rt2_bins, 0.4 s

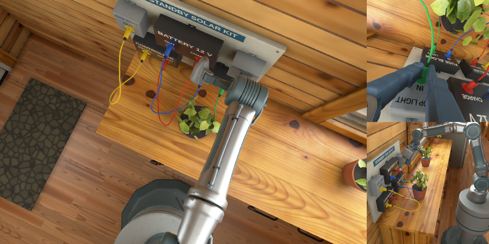R 505 388 283, 23 27 -93, -62 78 7, 11. Base. Camera 254 255 1154, 7 13 -99, 87 -49 0

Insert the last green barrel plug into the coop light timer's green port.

0 135 133 129 128 128 128 255 128 128 128
